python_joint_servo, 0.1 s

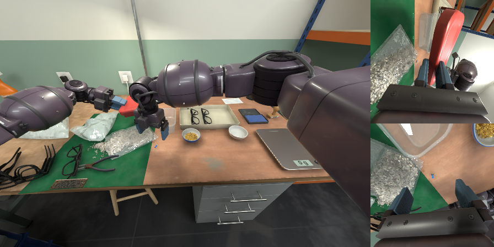R joints 129 31 -88 82 -87 80 101, 717 105 83, 1 0 -100, -39 -92 0, 94. L joints 89 65 -41 66 138 -74 8, 846 253 135, 1 -92 -40, 0 -40 92, 19. Torso joints 71. Camera 348 -4 412, 78 -4 -62, -5 -100 0
right.servo_j([2.251, 0.543, -1.531, 1.431, -1.512, 1.391, 1.771])
right.gripper.move(0.094)
left.servo_j([1.556, 1.141, -0.721, 1.156, 2.414, -1.300, 0.146])
left.gripper.move(0.019)
torso.move(0.071)

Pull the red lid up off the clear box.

left.gripper.move(0.000)
